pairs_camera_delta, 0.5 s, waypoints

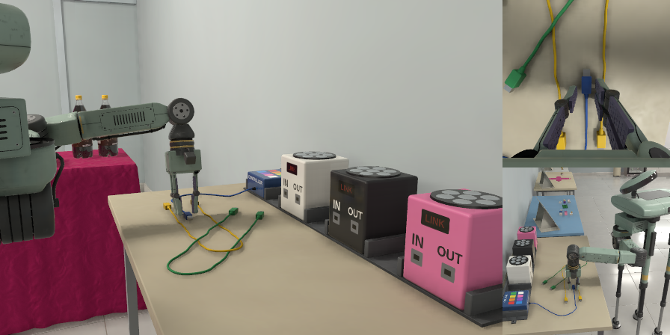R -168 103 1153, 7 100 3, -92 7 -38, 30. Base. Camera 340, 0 -98 -18

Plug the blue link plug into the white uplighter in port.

position x=+0 y=+4 z=+1 grip=-30 | base forward=+0 left=+0 turn_left=+0.0
